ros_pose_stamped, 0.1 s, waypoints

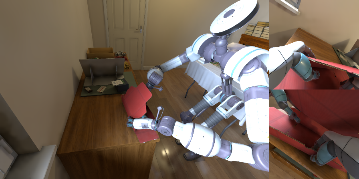R 654 -25 25, -9 0 -100, 99 6 -9, 0, tips 22 47 153, 34 63 154, 6 65 152. L 756 132 65, 8 -88 -47, -98 -15 11, 47, tips 21 -25 153, 30 -91 155, 5 -94 155. Base. Camera 926 737 726, -21 -80 -56, -97 23 4
right_pose: {position: {x: 0.6539, y: -0.0253, z: 0.0251}, orientation: {x: -0.684, y: -0.728, z: 0.033, w: 0.033}}
right_gripper: {position: 0.0000}
right_thumb: {thumb_x: 0.0225, thumb_y: 0.0467, thumb_z: 0.1529}
right_index: {index_x: 0.0336, index_y: 0.0634, index_z: 0.1536}
right_middle: {middle_x: 0.0063, middle_y: 0.0651, middle_z: 0.1523}
left_pose: {position: {x: 0.7555, y: 0.1319, z: 0.0651}, orientation: {x: 0.669, y: -0.538, z: 0.356, w: 0.369}}
left_gripper: {position: 0.0468}
left_thumb: {thumb_x: 0.0214, thumb_y: -0.0254, thumb_z: 0.1533}
left_index: {index_x: 0.0301, index_y: -0.0911, index_z: 0.1548}
left_middle: {middle_x: 0.0054, middle_y: -0.0941, middle_z: 0.1547}
base: {forward: 0.0000, left: 0.0000, turn_left: 0.000}

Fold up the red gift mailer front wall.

right_pose: {position: {x: 0.6510, y: -0.0245, z: 0.0092}, orientation: {x: -0.683, y: -0.728, z: 0.040, w: 0.035}}
right_thumb: {thumb_x: 0.0254, thumb_y: 0.0762, thumb_z: 0.1405}
right_index: {index_x: 0.0290, index_y: 0.0464, index_z: 0.1457}
right_middle: {middle_x: 0.0066, middle_y: 0.0582, middle_z: 0.1494}
left_pose: {position: {x: 0.7521, y: 0.1306, z: 0.0625}, orientation: {x: 0.669, y: -0.541, z: 0.349, w: 0.372}}
left_gripper: {position: 0.0437}
left_thumb: {thumb_x: 0.0214, thumb_y: -0.0256, thumb_z: 0.1530}
left_index: {index_x: 0.0301, index_y: -0.0905, index_z: 0.1547}
left_middle: {middle_x: 0.0064, middle_y: -0.0892, middle_z: 0.1547}
base: {forward: -0.0001, left: -0.0002, turn_left: 0.000}
